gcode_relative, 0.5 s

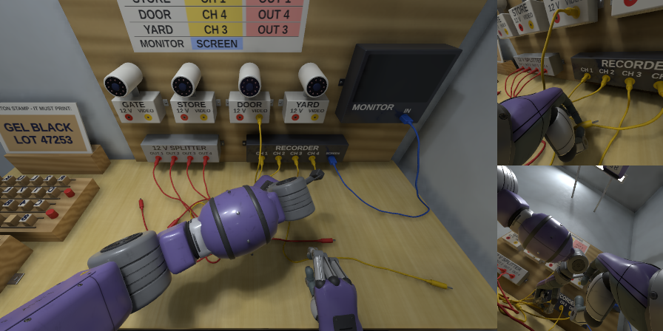R 355 -119 101, 94 8 -34, 34 3 94, 12, tips 17 28 107, 17 67 108, 6 43 74, -10 40 66. L 570 -81 28, 29 -30 -91, -72 -69 0, 1, tips 18 -34 107, 19 -55 108, 6 -45 63, -10 -43 55. Base. Head 0 43. Camera 177 0 515, 74 0 -68, 0 -100 0

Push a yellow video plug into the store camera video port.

T1 G91 G1 X0.0 Y0.0 Z0.0 A0.0 B0.0 C0.0 S12.6
T2 G91 G1 X-7.7 Y-3.1 Z1.7 A0.0 B0.0 C0.0 S0.0
T2 M100 (thumb) 0.4 -1.0 -0.5
T2 M100 (index) 0.5 0.9 -0.4
